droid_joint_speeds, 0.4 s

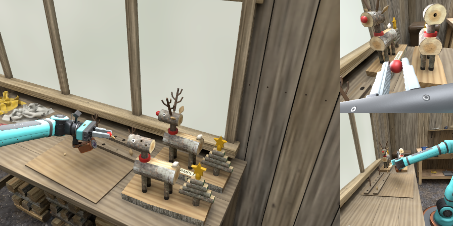R joints -2 -16 126 -92 67 -78, 563 -185 207, 42 -90 -10, -89 -43 12, 22. Base. Camera -168 -979 930, 73 47 -50, 55 -84 1

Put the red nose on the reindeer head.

[0.38, 0.04, 0.03, -0.60, 0.22, 0.44, 1.00, 0.000, 0.000, 0.000]
